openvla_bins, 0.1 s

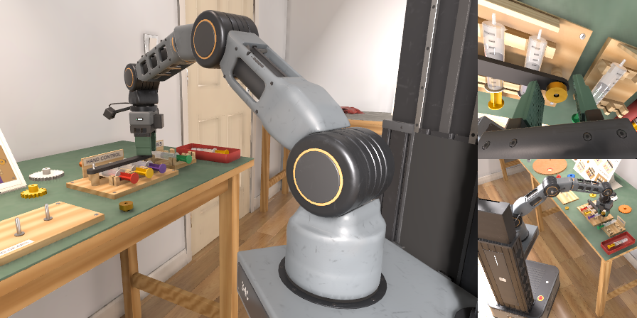R -252 -28 900, -1 97 24, -2 -24 97, 41. Base. Camera 259, 1 -97 -24

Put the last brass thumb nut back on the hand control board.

128 128 128 128 128 128 112 128 128 128
